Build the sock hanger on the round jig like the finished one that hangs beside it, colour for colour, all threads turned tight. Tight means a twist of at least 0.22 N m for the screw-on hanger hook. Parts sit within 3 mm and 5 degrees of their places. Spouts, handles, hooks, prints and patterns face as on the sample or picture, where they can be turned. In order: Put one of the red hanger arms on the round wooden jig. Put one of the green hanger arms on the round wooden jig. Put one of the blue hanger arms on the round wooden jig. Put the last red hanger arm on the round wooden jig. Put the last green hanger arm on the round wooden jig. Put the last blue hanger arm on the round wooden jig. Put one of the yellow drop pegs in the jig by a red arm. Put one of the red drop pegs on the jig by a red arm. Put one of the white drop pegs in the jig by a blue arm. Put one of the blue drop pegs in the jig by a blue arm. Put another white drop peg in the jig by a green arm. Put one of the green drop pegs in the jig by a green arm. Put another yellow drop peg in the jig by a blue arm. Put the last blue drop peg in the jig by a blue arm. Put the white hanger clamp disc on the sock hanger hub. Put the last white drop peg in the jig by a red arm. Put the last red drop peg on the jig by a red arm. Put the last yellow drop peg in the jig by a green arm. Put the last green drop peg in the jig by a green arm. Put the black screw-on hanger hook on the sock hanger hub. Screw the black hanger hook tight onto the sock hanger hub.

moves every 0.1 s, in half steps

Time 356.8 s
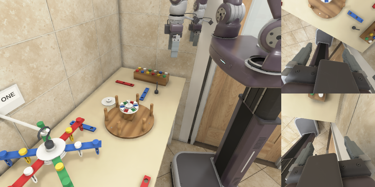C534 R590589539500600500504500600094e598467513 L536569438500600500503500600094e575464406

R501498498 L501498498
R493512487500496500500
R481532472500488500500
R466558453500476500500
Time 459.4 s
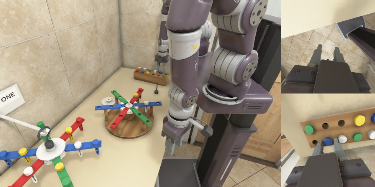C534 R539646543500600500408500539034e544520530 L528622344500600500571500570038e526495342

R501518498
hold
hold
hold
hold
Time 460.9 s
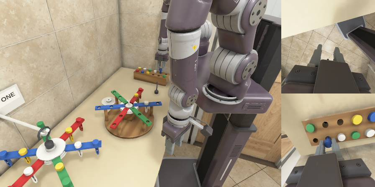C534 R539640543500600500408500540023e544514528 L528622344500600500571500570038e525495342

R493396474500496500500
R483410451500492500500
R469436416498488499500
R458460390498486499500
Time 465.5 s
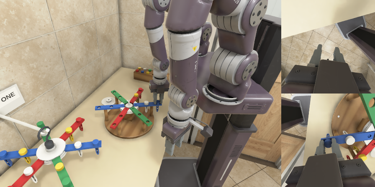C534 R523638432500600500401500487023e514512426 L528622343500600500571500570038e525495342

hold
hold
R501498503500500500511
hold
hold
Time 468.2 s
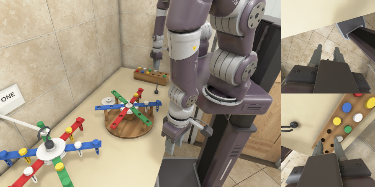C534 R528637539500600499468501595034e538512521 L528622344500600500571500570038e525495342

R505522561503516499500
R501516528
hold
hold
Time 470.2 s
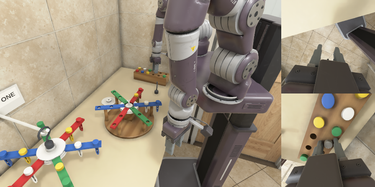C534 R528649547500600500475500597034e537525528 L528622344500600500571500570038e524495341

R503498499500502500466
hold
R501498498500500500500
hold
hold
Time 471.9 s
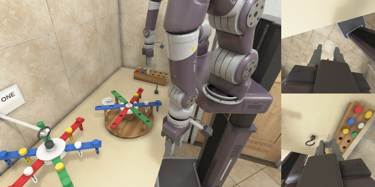C534 R511624518501600501489499599023e528501504 L528622344500600500571500570038e524495341

R438488389499518502500
R438488389499518502500
R438486389497518501500
R439486387497520501500
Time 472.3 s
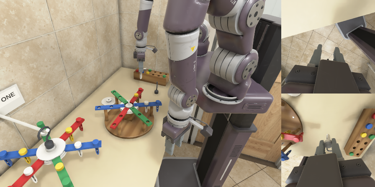C534 R498621495501600501502499600023e518498487 L528622344500600500571500570038e524495341

R438486389497520501500
R438486389497518501500
R438488389499518502500
R438488389499516502500
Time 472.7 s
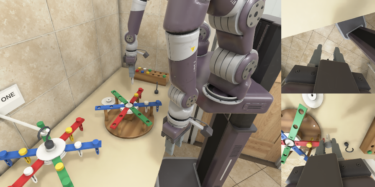C534 R484619471500600501516499599023e513497469 L528622344500600500571500570038e524495341

R438488389497514501500
R441490393497514501500
R444494399497512501500
R458504424497508501500
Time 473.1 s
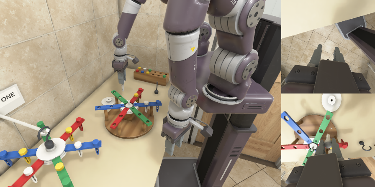C534 R472617449501600501525499597023e509500455 L528622343500600500571500570038e524495341

R473514452
R489512478499502502500
R497504492
hold
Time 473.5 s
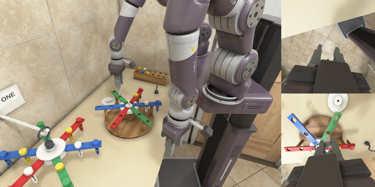C534 R469619445500600500526499597023e507503451 L528622343500600500571500570038e524495341

hold
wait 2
R503500504
hold
hold
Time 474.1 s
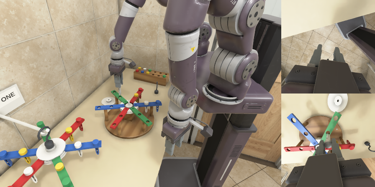C534 R469619445500600500526500597023e507503451 L528622344500600500571500570038e524495341

R501498503
hold
hold
R502506501
R502514501
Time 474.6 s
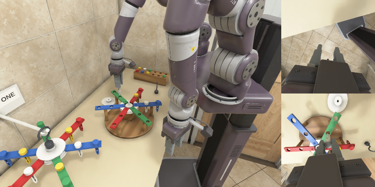C534 R469620445500600500526500597023e507504451 L528622343500600500571500570038e524495341

R502528501
R502544501
R502562501
R501572503
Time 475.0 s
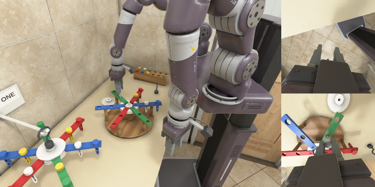C534 R469629445500600500526499597023e503511450 L528622343500600500571500570038e524495341

R502556501
R502532501
R502512501
hold
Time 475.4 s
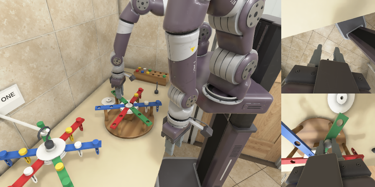C534 R469638445500600500526500597023e499518450 L528622344500600500571500570038e524495341

hold
hold
R502498501500500500511
hold
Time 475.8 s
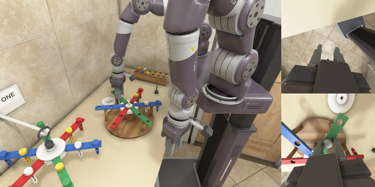C534 R469638445500600500526500597034e499518450 L528622344500600500571500570038e524495341

hold
hold
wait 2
R503480504
R507462513
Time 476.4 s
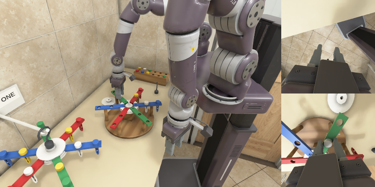C534 R469637446500600500526500597034e500517450 L528622343500600500571500570038e524495341

R522466545498500499500
R538482578
R550496604
R554504618
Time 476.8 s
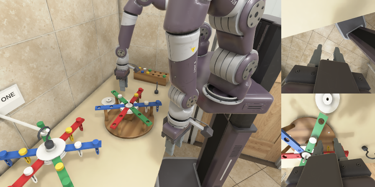C534 R476632460500600499526501597034e503510461 L528622343500600500571500570038e524495341

R558508622500502500500
R559510621
R558510622e516502596 Le501500503
R558510622
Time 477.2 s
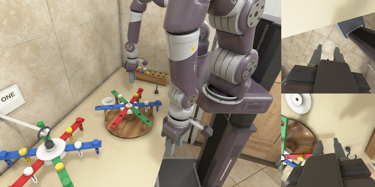C534 R487634486500600499527501596034e506510481 L528622344500600500571500570038e524495341

R560510623
R560510623
R558508622
R558508622502502501500
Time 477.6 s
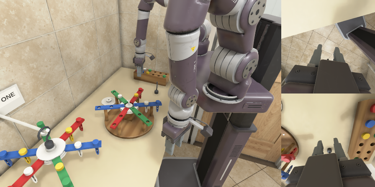C534 R499636512500600499527501596034e515512501 L528622344500600500571500570038e524495341

R558510622
R558510622
R557508620
R554508613
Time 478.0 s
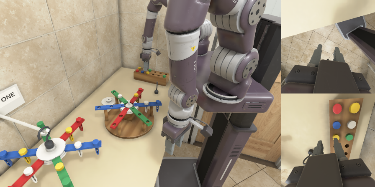C534 R511638538499600499527502596034e527516518 L528622344500600500571500570038e524495341

R544506590
R530504563
R517502532
hold
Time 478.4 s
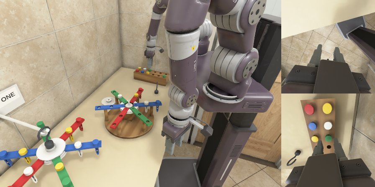C534 R518640552500600499527501596034e534520525 L528622344500600500571500570038e524495341

hold
hold
hold
hold
R501498498
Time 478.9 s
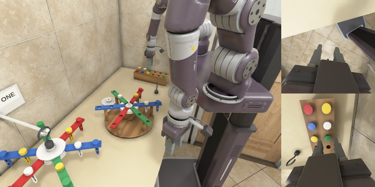C534 R518640552500600500527500596034e534520524 L528622344500600500571500570038e524495341

R500498496
hold
hold
hold
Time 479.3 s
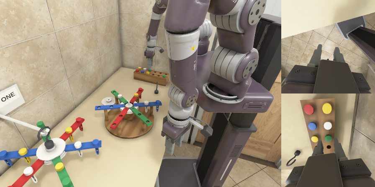C534 R518640552500600500527500596034e534520524 L528622344500600500571500570038e524495341

R503518499
R503538499
R501542498
R501534498
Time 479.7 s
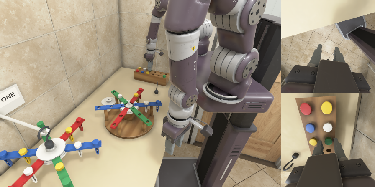C534 R518646552500600499527501596034e533526526 L528622344500600500571500570038e524495341

R501518498
R503504499
hold
hold
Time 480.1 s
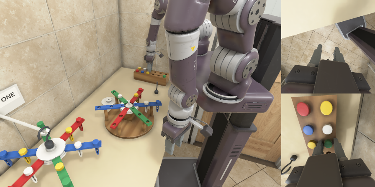C534 R518649552500600500527500596034e532528527 L528622344500600500571500570038e524495341

hold
hold
R501498498500500500466
hold
hold
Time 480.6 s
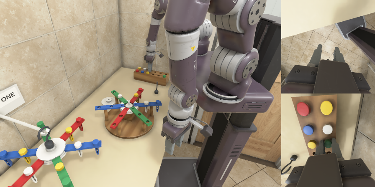C534 R518649552500600500527500596023e532528527 L528622344500600500571500570038e524495341

hold
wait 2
R501474498
R501448498
R503418499
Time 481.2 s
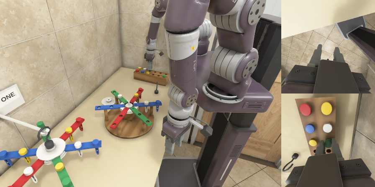C534 R518645552500600500528500596023e533523525 L528622344500600500571500570038e524495341

R500400496
R487408473501504498500
R470430449501508498500
R452456419498510499500
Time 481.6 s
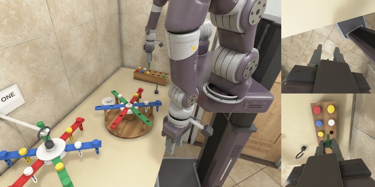C534 R515626547500600501530499595023e533508517 L528622344500600500571500570038e524495341

R438472398497512501500
R432484388499516502500
R431490386500518500500
R431494386497520501500
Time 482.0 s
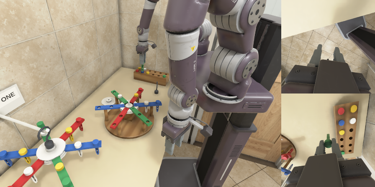C534 R501622525501600501541498591023e524502503 L528622344500600500571500570038e524495341

R431494386497520501500
R433494386497520501500
R433494386497522501500
R431494386499522502500
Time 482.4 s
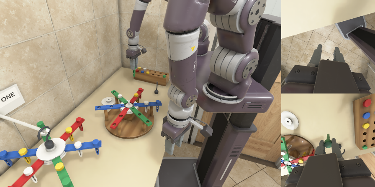C534 R486621501501600501554499584023e514501487 L528622344500600500571500570038e524495341

R431496386499520502500
R431496386497518501500
R430494387497518501500
R432494388499516502500
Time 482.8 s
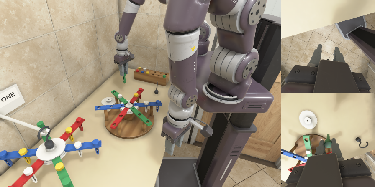C534 R471620477501600501565499576023e507503471 L528622344500600500571500570038e524495341

R435494395499512502500
R451496416497510501500
R467498442
R483498471
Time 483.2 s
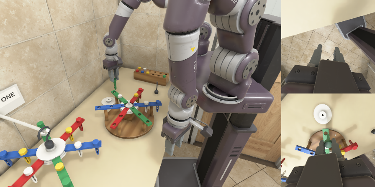C534 R460619459501600500570499571023e503507460 L528622343500600500571500570038e524495341

hold
R502500501499502502500
hold
hold
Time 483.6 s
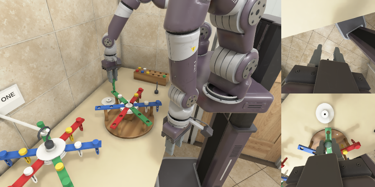C534 R459619458500600500571500570023e503508459 L528622344500600500571500570038e524495341

hold
R502498501
hold
R503498504
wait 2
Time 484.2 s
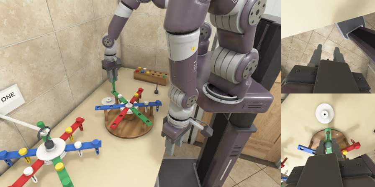C534 R459619458500600500571500570023e503508459 L528622344500600500571500570038e524495341

hold
R503504504
R503512504
R503532504
R502550501
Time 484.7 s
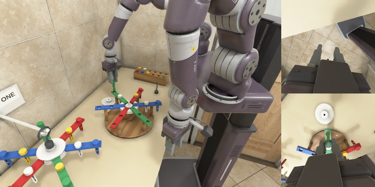C534 R459623458501600500571500570023e502510460 L528622344500600500571500570038e524495341

R502556501
R502552501
R502532501
hold
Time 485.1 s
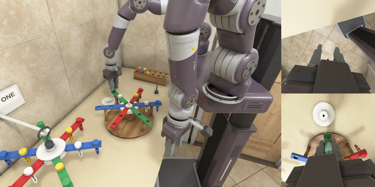C534 R459634459500600500571500570023e498518459 L528622344500600500571500570038e524495341

hold
hold
R502502501
R500506500
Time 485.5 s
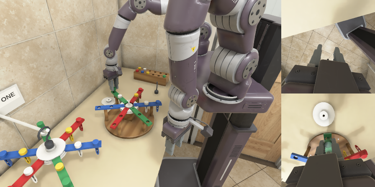C534 R459634458500600500571500570023e498518459 L528622344500600500571500570038e524495341

R500516500
R500522500
R502516501
hold
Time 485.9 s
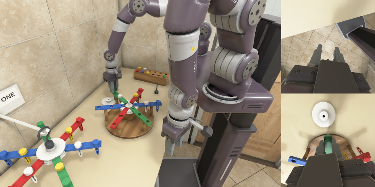C534 R459638458500600500571500570023e497521459 L528622344500600500571500570038e524495341

hold
hold
R502498501500498500511
hold
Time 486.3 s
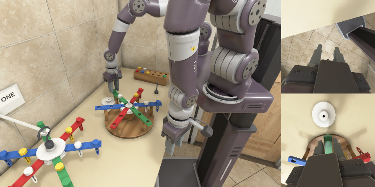C534 R459638458500600500571500571031e497521459 L528622344500600500571500570038e524495341

R502500501500500500500
hold
hold
hold
R504478502
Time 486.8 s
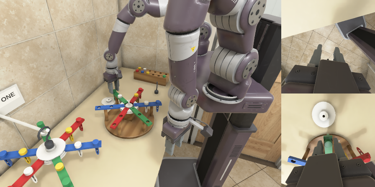C534 R459638458500600500571500571034e497522459 L528622344500600500571500570038e524495341

R506462510
R517466538500498500500
R529482571500496500500
R537496598500494500500
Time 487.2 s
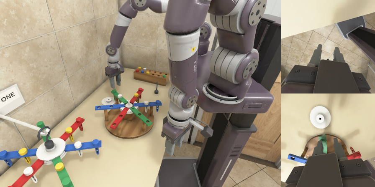C534 R462632466500600500570500572034e499515465 L528622343500600500571500570038e524495341

R542504614500494500500
R547508619500492500500
R547510619500492500500
R547510619503490499500
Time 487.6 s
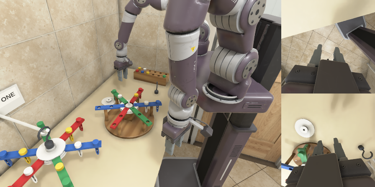C534 R471634491500600499566501575034e503515481 L528622344500600500571500570038e524495341

R547510619503490499500
R547508619502490501500
R547508619500490500500
R546510620501490498500
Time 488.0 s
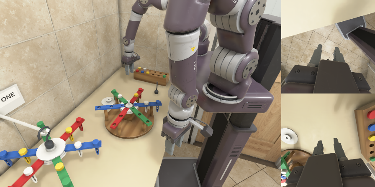C534 R480636516499600499560501580034e510517499 L528622344500600500571500570038e524495341

R546510620503490499500
R545510618503492499500
R545508618503492499500
R543508617502492501500
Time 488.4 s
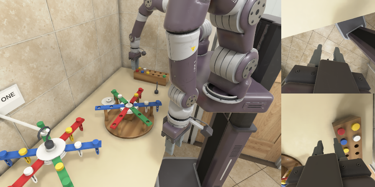C534 R490638541500600499554501584034e518523513 L528622344500600500571500570038e524495341

R542508610502494501500
R535506585503496499500
R524504558
R512500529
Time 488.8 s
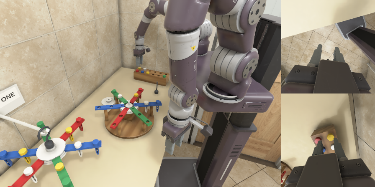C534 R496640559500600499552501586034e524530523 L528622344500600500571500570038e524495341

hold
hold
hold
hold
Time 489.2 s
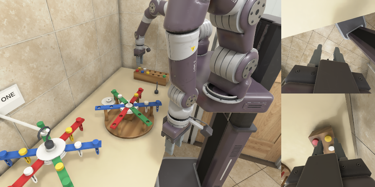C534 R497640561500600500552500586034e525531523 L528622344500600500571500570038e524495341

hold
hold
R502498496
hold
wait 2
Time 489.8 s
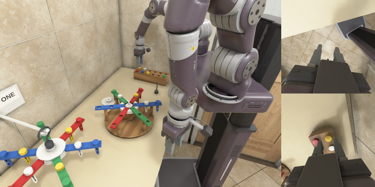C534 R497640561500600500552500586034e524531523 L528622344500600500571500570038e524495341

R503518499
R503536499
R504542497
R501534498
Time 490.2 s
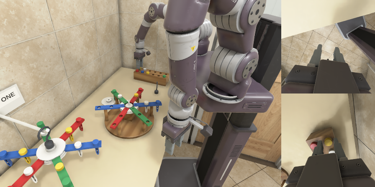C534 R497647561500600500552500586034e524536524 L528622344500600500571500570038e524495341

R501518498
hold
hold
R504498497
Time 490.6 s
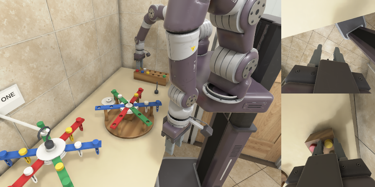C534 R497649561500600500552500586034e524538524 L528622344500600500571500570038e524495341

R504498497500498500466
hold
hold
hold
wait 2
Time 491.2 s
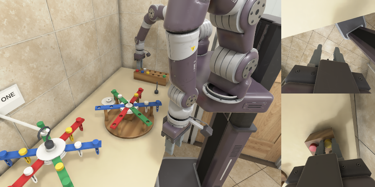C534 R497649561500600500551500586023e524538524 L528622344500600500571500570038e524495341

R501472498
R501444498
R501416498
R501404494
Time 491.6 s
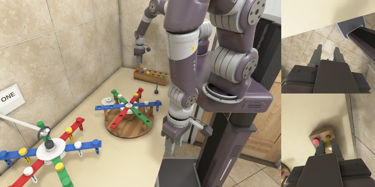C534 R497636561500600501551500586023e525529523 L528622344500600500571500570038e524495341

R494418468499498502500
R486444436499496502500
R476466402498492499500
R468478378498490499500
